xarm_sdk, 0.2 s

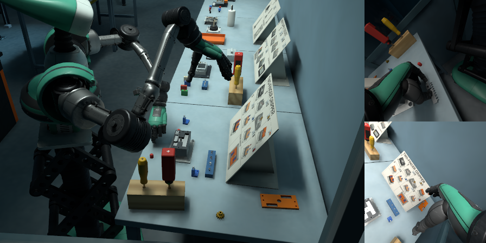R 450 -297 421, 0 0 -100, 100 1 0, 96, tips 15 -12 123, 21 106 124, 4 106 125, -13 107 122, -28 104 102. L 321 -32 24, 0 -1 -100, 39 92 -1, 15, tips 15 -24 124, 15 -65 126, 7 -43 74, -10 -40 66, -22 -39 59. Base. Camera 111 -1187 883, 23 80 -55, 96 -28 0
right.set_servo_cartesian([449.6, -297.0, 420.8, -180.0, 0.0, 90.5])
right.set_gripper_position(850)
right.move_thumb(15.0, -12.0, 123.1)
right.move_index(21.1, 105.7, 124.2)
right.move_middle(3.9, 106.3, 125.3)
right.move_ring(-12.5, 106.7, 121.6)
right.move_little(-28.1, 104.4, 102.2)
left.set_servo_cartesian([321.2, -32.3, 24.5, -179.6, 0.0, 157.4])
left.set_gripper_position(133)
left.move_thumb(14.8, -24.0, 124.4)
left.move_index(15.1, -64.9, 125.9)
left.move_middle(6.6, -43.2, 73.8)
left.move_ring(-10.5, -40.0, 66.0)
left.move_little(-21.6, -38.8, 59.1)
base.move(0.0, 0.0, 0.0)

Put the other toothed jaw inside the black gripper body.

right.set_servo_cartesian([449.8, -297.1, 420.6, -179.9, 0.0, 90.5])
left.set_servo_cartesian([321.3, -31.7, 23.3, -179.5, 0.0, 157.3])
left.set_gripper_position(102)
left.move_thumb(14.8, -28.3, 124.3)
left.move_index(14.7, -65.9, 125.7)
left.move_middle(5.7, -43.3, 73.7)
left.move_ring(-10.6, -40.1, 66.1)
left.move_little(-21.3, -38.8, 58.8)
base.move(0.2, -0.1, 0.0)
